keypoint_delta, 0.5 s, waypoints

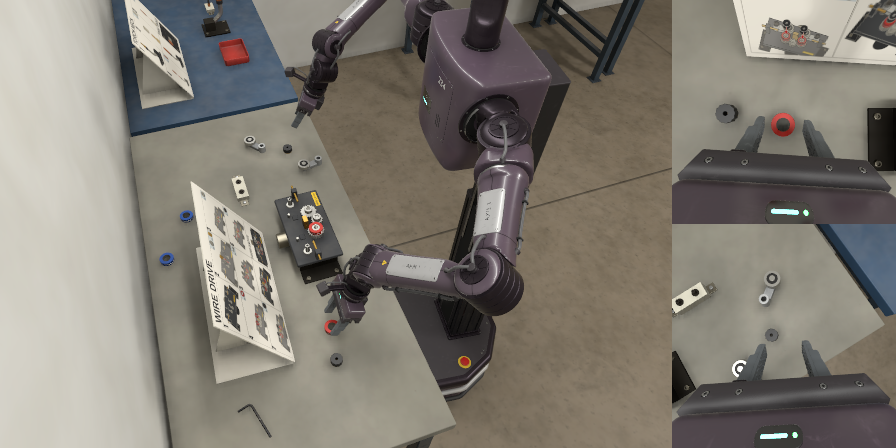R -127 1103 1341, -43 90 7, 15 0 99, 50. L -12 1182 656, -38 92 -10, -24 0 97, 55. Base. Camera 1224, 0 77 63, 100 0 0

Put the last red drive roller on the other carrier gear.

R500500500500500500500500500 L499518500499501499501501499 B500500500
